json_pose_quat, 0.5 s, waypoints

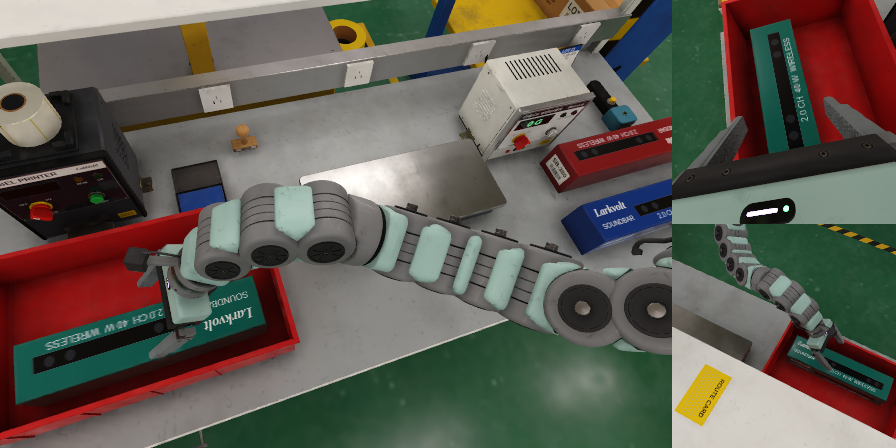R 763 -308 179, 57 -4 -82, -7 -100 0, 110. Base. Camera 620 -76 867, -26 -36 -90, -91 40 11
{"arm": {"position": [0.763, -0.308, 0.179], "rotation": [0.011, 0.953, -0.036, 0.302], "gripper": 0.110}, "base": [0.000, 0.000, 0.000]}

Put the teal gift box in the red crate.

{"arm": {"position": [0.761, -0.307, 0.177], "rotation": [0.011, 0.953, -0.036, 0.301]}}
